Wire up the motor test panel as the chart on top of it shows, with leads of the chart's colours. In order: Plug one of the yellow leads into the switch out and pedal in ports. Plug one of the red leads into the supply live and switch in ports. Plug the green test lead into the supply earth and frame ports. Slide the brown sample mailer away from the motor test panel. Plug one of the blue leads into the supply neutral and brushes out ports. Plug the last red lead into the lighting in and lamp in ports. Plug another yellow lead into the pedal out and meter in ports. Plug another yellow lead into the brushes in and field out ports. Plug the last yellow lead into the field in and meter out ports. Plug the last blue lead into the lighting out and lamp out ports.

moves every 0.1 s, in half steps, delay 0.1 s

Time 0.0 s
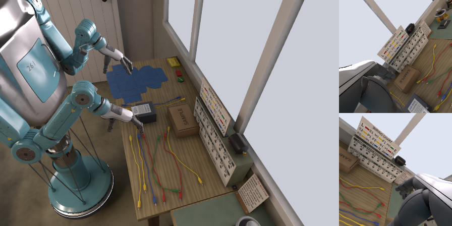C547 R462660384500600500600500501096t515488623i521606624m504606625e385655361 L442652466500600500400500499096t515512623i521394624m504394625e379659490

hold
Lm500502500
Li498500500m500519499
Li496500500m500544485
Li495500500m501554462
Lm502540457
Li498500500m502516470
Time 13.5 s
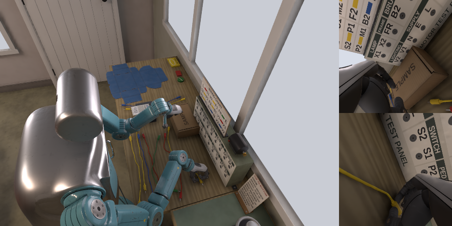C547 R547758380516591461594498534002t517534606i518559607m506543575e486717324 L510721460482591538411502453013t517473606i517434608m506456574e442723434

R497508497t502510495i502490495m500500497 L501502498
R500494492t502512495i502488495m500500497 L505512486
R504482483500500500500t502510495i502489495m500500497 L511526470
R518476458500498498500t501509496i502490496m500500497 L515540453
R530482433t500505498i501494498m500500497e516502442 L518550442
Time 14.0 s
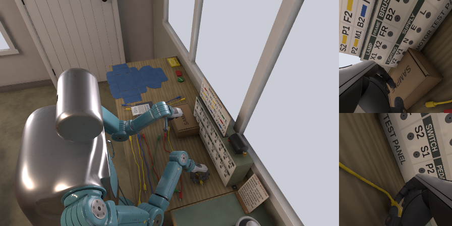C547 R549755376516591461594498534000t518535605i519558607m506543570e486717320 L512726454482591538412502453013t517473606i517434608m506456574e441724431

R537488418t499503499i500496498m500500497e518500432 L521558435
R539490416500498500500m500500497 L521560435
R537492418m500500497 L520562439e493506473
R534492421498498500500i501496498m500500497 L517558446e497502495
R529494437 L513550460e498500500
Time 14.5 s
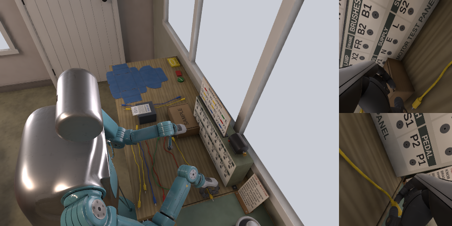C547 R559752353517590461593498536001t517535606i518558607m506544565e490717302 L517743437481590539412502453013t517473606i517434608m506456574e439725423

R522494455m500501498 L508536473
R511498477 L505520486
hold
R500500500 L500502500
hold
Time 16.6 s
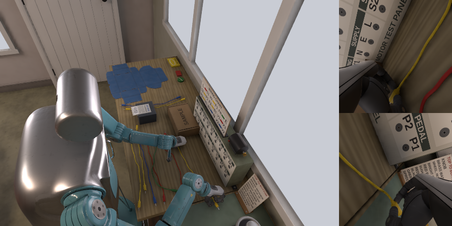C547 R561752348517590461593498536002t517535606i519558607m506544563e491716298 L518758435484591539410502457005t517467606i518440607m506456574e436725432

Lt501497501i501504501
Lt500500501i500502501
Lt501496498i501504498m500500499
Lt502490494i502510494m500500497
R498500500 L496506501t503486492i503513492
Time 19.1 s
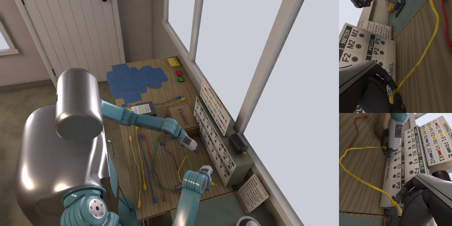C547 R552720361541591491520500598002t517534606i519558607m506545562e502702281 L539743419527591532423500563002t518466606i519442607m506455563e447713452

R517522516500470502500i501496498 L524494482500538500500
R517534516500470502500 L524494482498538500500
R517548516500470500500i501495497 L525494483500538500500
R516556515500470500500 L527496485500538500500
R516560513500470500500t500504499 L529496484500536502500
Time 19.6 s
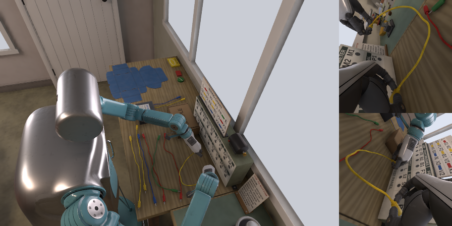C547 R556729365541591501496501600002t517534606i519558607m506545562e503701283 L546742414536591523446500584002t518466606i519442607m506455563e454706454

R516556513502472500500 L531498486500534500500i501505497
R511546512500478500500 L535502493500526500500t500497499i501504498
R508532508500484500500 L535508499498516500500t500496498i501505497
R505516505 L523506502t500497499
Lt500496498
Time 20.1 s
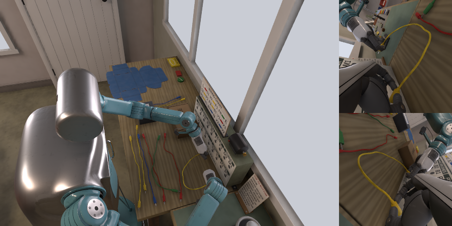C547 R559740368539591510476500597002t517534606i519558607m506545562e503702287 L554743412539591513467500594002t518466606i519442607m506455563e463701449

Li500504498
hold
R500500498500498500500 Lt500497499
hold
hold
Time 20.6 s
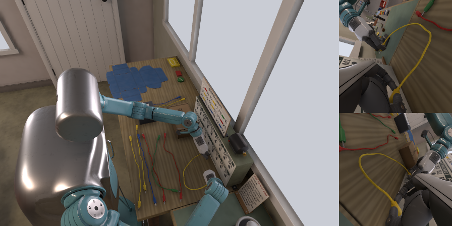C547 R559741368539591510475500597002t517534606i519558607m506545562e503702287 L555743412539591513467500594002t518466606i518442607m506455563e463701449

hold
L504500501500506502500
L509500502501510504500
L511500503499512504500
L509502504499510504500
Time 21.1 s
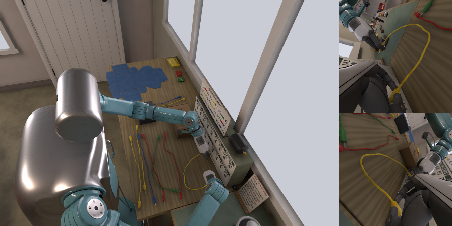C547 R559741368539591510475500597002t517534606i519558607m506545562e503702287 L556743412538592512471500596002t518466606i518442607m506455563e466698448

L509500504500506502500
L509498502500504500500
L509500504
L509502504
L509500502
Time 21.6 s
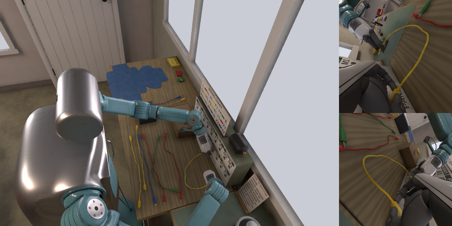C547 R559741368539591510475500597002t517534606i519558607m506545562e503702287 L559743414537592509476500597002t518466606i518442607m506455563e468696446

L511498501
L511498503t500496498i501505497
L511500503t499495498i501506497
Lt499494497i501507496
L500500500t500492497i502508496
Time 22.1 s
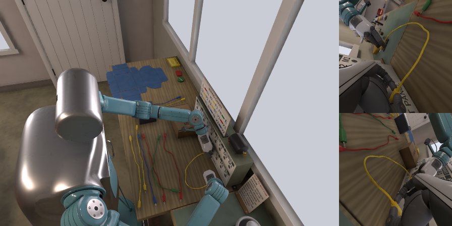C547 R559740368539591510475500597002t517534606i519558607m506545562e503702287 L560743414537592509476500597002t518466606i519443607m506455563e470695444

L498500500
hold
Li501508495
Lt500492496
hold
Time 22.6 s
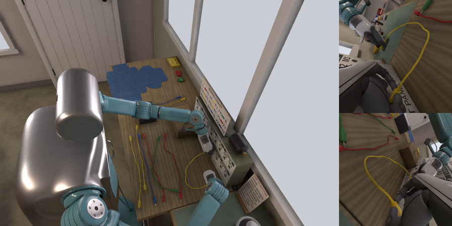C547 R559741368539591510475500597002t517534606i519558607m506545562e503702287 L560743414538592510476500597002t518465606i519443607m506455563e470695445

L500500502t500493497i501507496
L503500503500500502500
L508500506
L512500507t500492496i501508495
L515498509t500490495i501510494
L517498510t500489495i502512493
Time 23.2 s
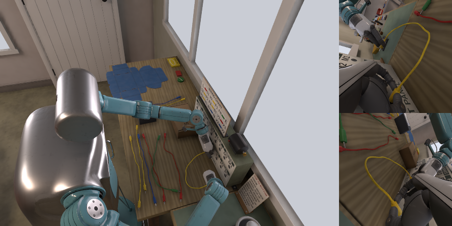C547 R559740368539591511475500597002t517534606i519558607m506545562e503702287 L561743414537593510476499597002t518465605i519442607m506455563e471693443

L517498512t500487494i503514492
L516498515t500486493i503515490
L517498516t501484491i504516490
hold
hold
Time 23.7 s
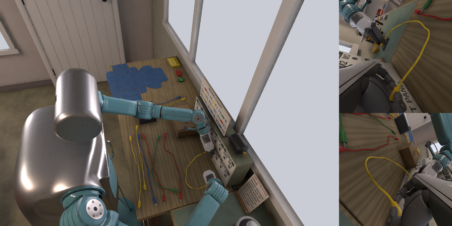C547 R559740368540591511475500597002t517534606i519558607m506545562e503702287 L562743415536593509477499597000t521464604i518442607m506455563e473692442

hold
L509498512t499488494i503513492
L509500510500498500500t500496498i501505498
L506500507t500501500i500500501
R503502503 L503500503500500500500t500502500i500499500
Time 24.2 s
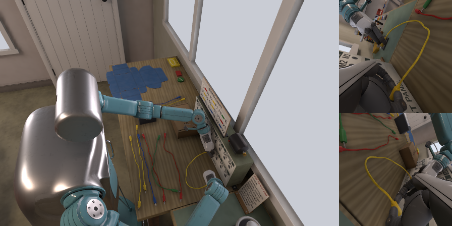C547 R559740368539591511475500597002t517534606i519558607m506545562e503702287 L562743415536593509477499597001t522463604i518441608m506455563e473692442

R504502516 L498498500t500503501i500499500
R507502527 L491490498t500503501i500498499
R515506535 L483474496t499506502i499494499m500500502
R526512537 L472458497t497506502i499494499m500501505
R528512528 L452456508500490500500i499496500m500500506
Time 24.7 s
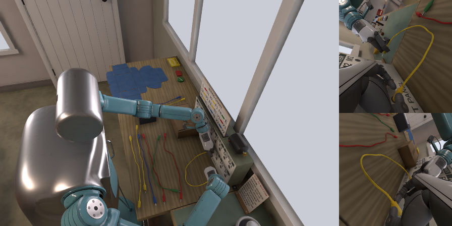C547 R562742375539591511475500597002t517534606i519558607m506545562e506701295 L559738415536593509477499597010t520470606i517434607m506456565e470694447

R524510515t500505498i501494497 L432462523500480500500t498502500m500500506
R514504505t500504499i501495498 L418484541500472500500t498501500m500500506
L418502552500466498500
L419512555500464498500m500501503
L419514555500464498500
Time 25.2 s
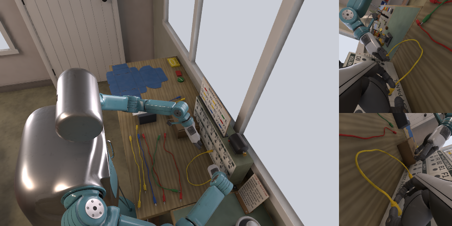C547 R566743377539591511475500597002t517534606i519558607m506545562e507701298 L539735425534592519452499588013t517472606i517433607m506456574e449702464

L417514556500462498500
L418514558500462498500
L420514557500462498500
L420514557501462498500
L420514557501464498500
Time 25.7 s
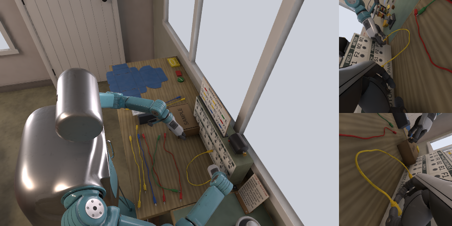C547 R566743377539591511475500597002t517534606i519558607m506545562e507701298 L517738441528591530425501566013t517472606i517433607m506457574e423705474

L423514554502466500500
L437512545500470500500
L454508532500478500500
L476504518500488500500
hold
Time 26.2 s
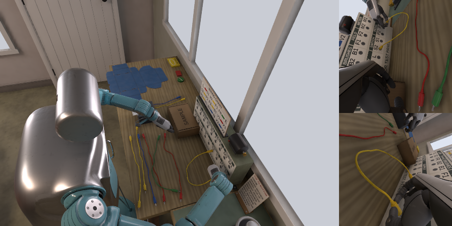C547 R566743377539591511475500597002t517534606i519558607m506545562e507701298 L501741451521591536412502547013t517472606i517433607m506457574e407702478

hold
hold
R504500501499500502500
R509498502497498505500
R511498503498496507500
R513498503499496504500
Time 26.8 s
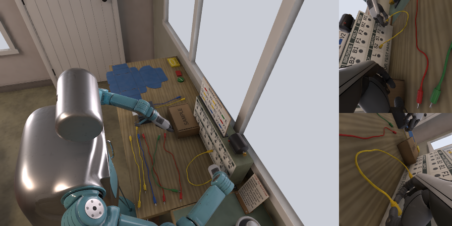C547 R567743377537592510474500596002t517534606i519558607m506545562e508699301 L502741451521591536412501547013t517472606i517433607m506457574e407702478

R511498503
R511498503500500502500
R511500503
R511500503
R511500503
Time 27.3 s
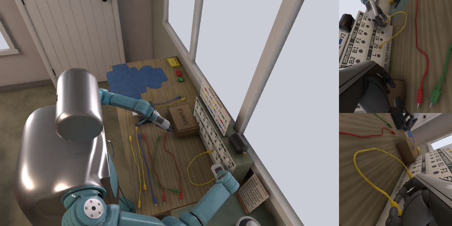C547 R569743378535593510472500596002t517534606i519558607m506545562e510697304 L502741451521591536412501547013t517472606i517433607m506457574e407702478

R513500503
R511500501
Rt500506498i500494497
R500500500t501507497i501493496
hold
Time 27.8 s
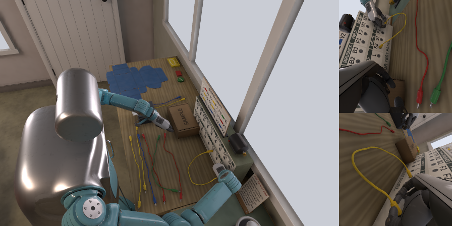C547 R571743379535593510472500596002t518534606i519558607m506545562e510696306 L502741451521591536412501547013t517472606i517433607m506457574e407702478

hold
Rt500507497
hold
hold
R504500499t500506497
R510500498498500499500t500507497i501492495
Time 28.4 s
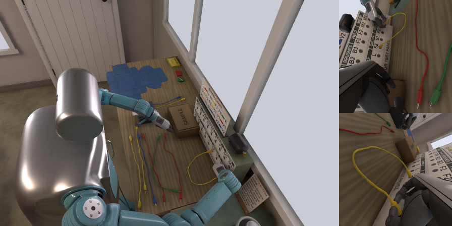C547 R571743379535593510472500596002t518535606i519558607m506545562e510696306 L502741451521591536412501547013t517472606i517433607m506457574e407702478

R514500499t500508496i501491494
R516498500t501510495i502489493
R518498499t501512494i502487492
R518498499t501514493i502486491
R518498498t500515493i499485491
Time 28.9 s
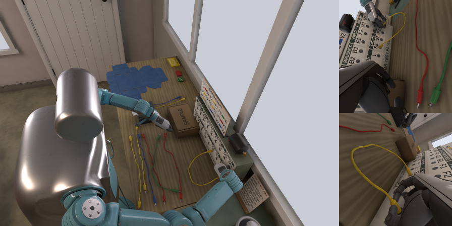C547 R573743379535593509472501596001t520536605i521558607m506545562e511694308 L501741451521591536412501547013t517472606i517433607m506457574e407702478

R519498495t500516492i501482489
Rt501517490i504483489
Ri504482489
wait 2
R515498494t500512493i503486492 L516492496
R511500495500500500500t500504498i501495498 L529484493
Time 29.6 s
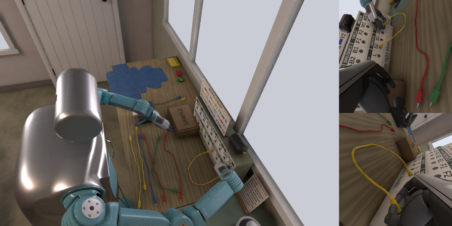C547 R573743379535593509471501596001t521537605i518559608m506545562e511694309 L502740451521591536412502547013t517472606i517433607m506457574e408703477

R508500498t500499500i500501500 L543474489
R504500499t500498500 L553466489
R498496499t500497501i500501500 L561462487
R491490498t500497502i500502500 L562460484
R483472496t499494501i499506500m500499502 L558460485
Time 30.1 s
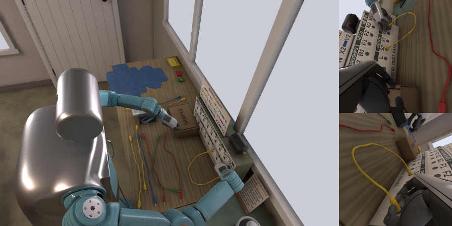C547 R573743379535593509471501596004t521534605i518561608m506545562e511694307 L515732448521591536412501547013t517472606i517433607m506457574e424705474

R471456493t498494500i499506499m500498506 L552464487
R455450487500512500500t497496500i499503499m500498507 L541472490501498498500
R440456482498524500500t498498501m500499507 L529480493
R433474480500532498500t498499501m500500506 L516490496
R435488481500536498500 L506496499
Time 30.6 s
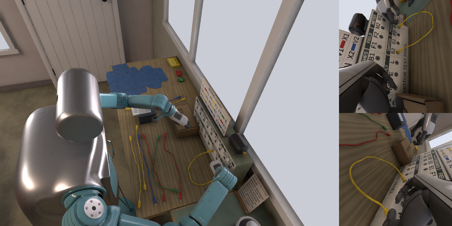C547 R561732374537593503486502599012t518528606i517567607m506543572e508698293 L526725446521591537412502547013t517472606i517433607m506457574e435705471

R440496482500538500500
R442496482502538500500t500499500
R442498482502538500500m500500501
R440498482500538500500
R442498482498538499500
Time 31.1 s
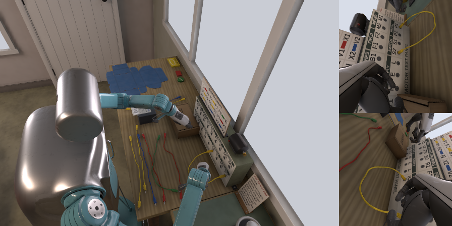C547 R546731369537592492517501599013t517527607i517567607m506543574e499706285 L526725446521591537412502547013t517472606i517433607m506457574e435705471

R442498482500538498500
R442498482500538498500
R444498481500538500500
R449498484500538500500
R457498484498538499500
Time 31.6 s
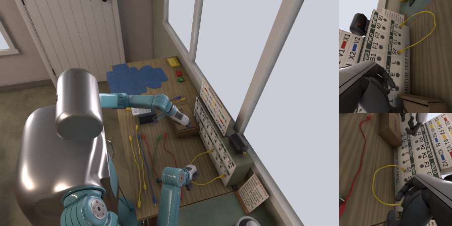C547 R530730363533592478553501585013t517527607i517567607m506543574e492713287 L526725446521591537412502547013t517472606i517433607m506457574e435705471

R469496485498538499500
R482496486500538498500
R497494486500538498500
R509494487498538499500
R524492490498538499500
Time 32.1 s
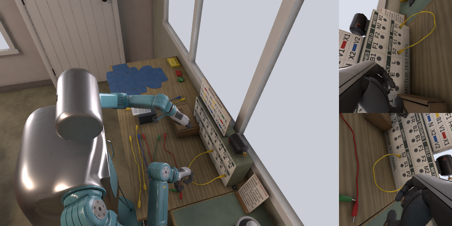C547 R526729359525591467579500561013t517527607i517567607m506543574e489717295 L526725446521591537412502547013t517472606i517433607m506457574e435705471

R537490493500538498500
R549490492500538498500
R558490494500538498500
R562490493500536498500
R560488493500536498500
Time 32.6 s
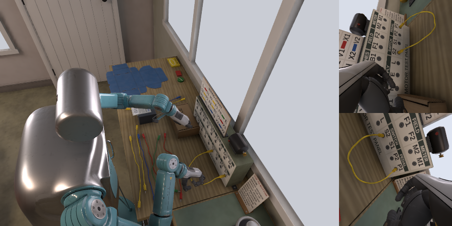C547 R537726357514591461594500534013t517527607i517567607m506543574e493714305 L526725446521591537412502547013t517472606i517433607m506457574e435705471

R550490496500530498500
R536494497500522498500e506492532
R518498498e499500519
R506498499
R502500500500500498500
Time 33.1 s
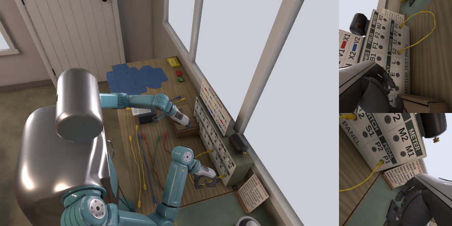C547 R547725356507591458599499514013t517527607i517567607m506543574e495712311 L526725446521591537412502547013t517472606i517433607m506457574e435705471

R500500500
hold
B499501500
R500500500 B492505499
B479512498
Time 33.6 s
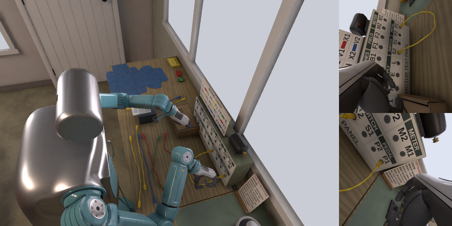C547 R546725356507591458599499514013t517527607i517567607m506543574e494712312 L526725446521591537412502547013t517472606i517433607m506457574e434705471

B466520498
B459524498
B460524497
B468519497
B481511499
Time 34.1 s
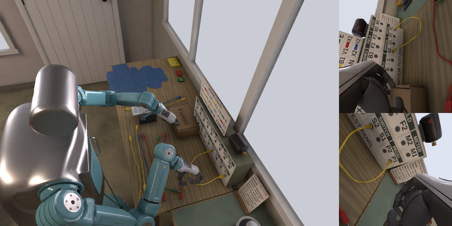C547 R523724360507590458599498513013t517527607i517567607m506543574e472712316 L503725450522591537412502548013t517472606i517433607m506457574e413705476

hold
hold
hold
hold
hold
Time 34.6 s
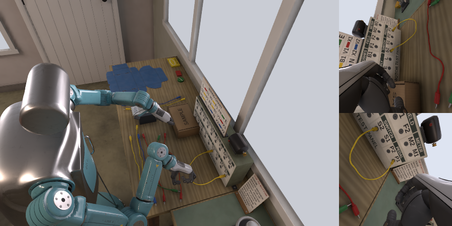C547 R522725360507591458599499513013t517527607i517567607m506543574e470712316 L502725451522591537412502547013t517472606i517433607m506457574e411705476

hold
hold
R500528500500502500500 L500528500
R500558498500504500500 L498558500
R500588498500506500500 L498586500
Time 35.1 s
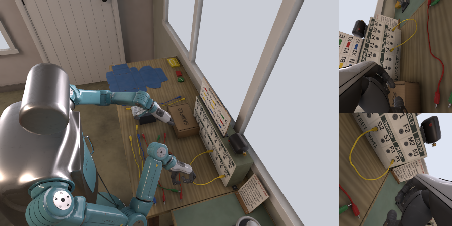C547 R522731360506591458599499512013t517527607i517567607m506543574e468714316 L502731451521591537412502547013t517472606i517433607m506457574e409706475

R500600498500508500500 L498600500
R500604498500506500500 L498606500
R500596498502504500500 L498596500
R500576500502502500500 L498574500
R500552500 L498552500
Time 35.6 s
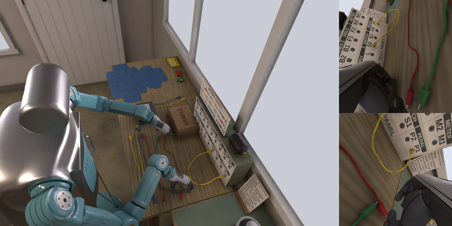C547 R522755360504591458600499507013t517527607i517567607m506543574e460720315 L502755451521591537412502547013t517472606i517433607m506457574e404713470

R500526500 L500526500
hold
R500504498500500500500 L500504500t501501500
Ri500500501e505498495
Li500500501
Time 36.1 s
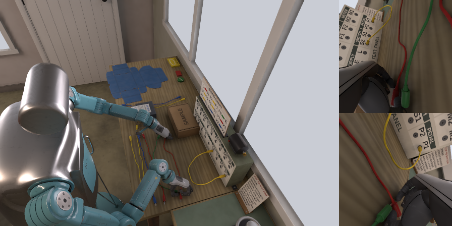C547 R522758360505591458600498507012t517527606i517567607m506543574e460720314 L502758451522590537412502548013t516472606i517433607m506457574e403714470

Lt501501501
hold
Lt502501501i500500501
Rt501501501i500499501 Lt501499501i500501501
R500508498t501505500i501495500 L500508500t501495500i500505500
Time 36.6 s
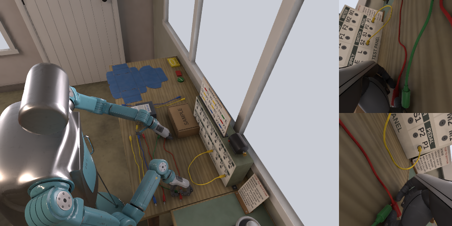C547 R522758360505591458600498507012t517528606i517566608m506543574e460720314 L502758451522590536412502548012t517473606i517434608m506457574e403714470

R500510498498498500500 L500510502
Ri501495500 L500510502500498502500i501505500
Ri500496501 Li501504500
R500510498i500496501 Li501504501
Rt500502501i500496501 L499510502t501498501i500504501
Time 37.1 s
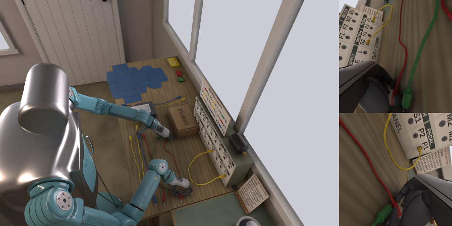C547 R522758360506591458600497508005t517532606i518561607m506543574e460720314 L502758451522590537412502547006t517468606i518439607m506457574e404714469

Rt500503501i500496501 Lt501497501i500504501
Rt500503501i500496501 Lt501497499i500503499m500500499
Rt501500500i500499500 Lt502491496i502508496m500500497
Rt502506497i501494497m500500498 Lt503486492i503512492
Rt502512493i502488493m500500497 Lm500500497
